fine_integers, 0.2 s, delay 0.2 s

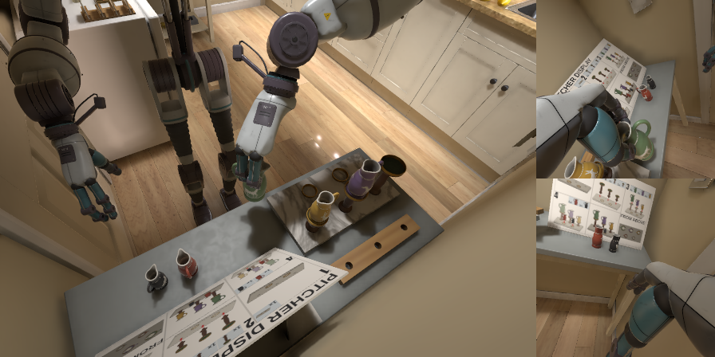R 300 -319 25, 10 20 -97, 97 -25 5, 119, tips 21 -14 152, 30 130 154, 6 130 155. L 487 8 187, 1 1 -100, -72 69 0, 32, tips 21 -30 153, 30 -84 154, 6 -82 154. Base. Camera 792 -145 640, -49 30 -82, 44 90 7
30017,-31910,2513,-23903,-18549,-3171,11900,2129,-1362,15189,2994,12961,15359,575,13028,15450,48708,801,18699,-12315,28797,79,3237,2127,-3010,15309,2952,-8373,15422,556,-8201,15377,0,0,0

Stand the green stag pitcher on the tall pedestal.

30017,-31893,2516,-23914,-18555,-3139,11900,2124,-1353,15192,2996,12954,15362,572,13023,15453,46650,6150,20182,-6532,30805,39,1758,2241,-4099,15092,2918,-7503,15222,574,-7956,15296,-5,13,-1
